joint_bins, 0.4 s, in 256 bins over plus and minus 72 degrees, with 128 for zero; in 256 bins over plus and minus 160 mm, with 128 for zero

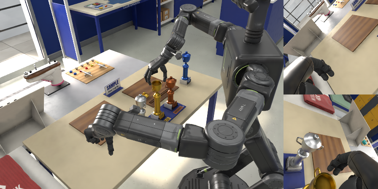R joints 102 47 -103 132 59 -67 72, 388 -105 257, -1 -1 -100, 93 36 -1, 64, tips 16 7 125, 24 86 125, 6 86 125, -10 41 59, -21 39 54. L joints 100 67 -96 78 115 -64 -39, 518 397 297, 0 1 -100, -70 71 0, 65, tips 15 -7 124, 24 -87 126, 6 -87 125, -10 -40 66, -21 -39 60. Torso joints 387. Base. Camera 259 957 926, 16 -80 -58, -99 -16 -6

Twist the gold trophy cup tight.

131 135 123 112 177 160 32 172 128 129 128 128 128 128 128 128 128 128 127 131 128 128 129 128 128 128 128 128 128 128 173 128 128 128 128 128 128 128 128 128 128 128 128 128 128 128 127 128 128 128
